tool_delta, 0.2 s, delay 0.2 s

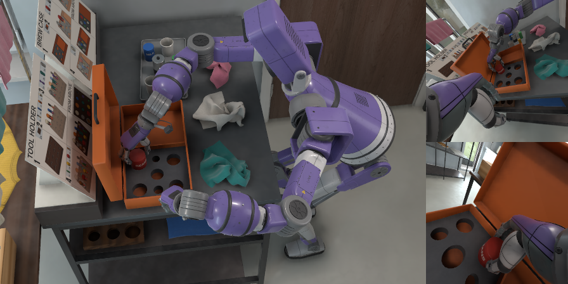R -281 1652 1133, 1 100 -1, -89 0 -46, 48, tips 16 14 124, 24 77 126, 6 77 125, -10 43 56. L -120 1525 851, 0 100 0, 60 0 -80, 32, tips 15 -23 124, 21 -70 126, 4 -70 125, -12 -70 122. Base. Camera 2507, -1 81 58, 100 2 0

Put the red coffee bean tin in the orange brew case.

R500500507500500500486t500502500i500499500m500499500r500499500 L500500500500500500499t500500500m500500500r500499500
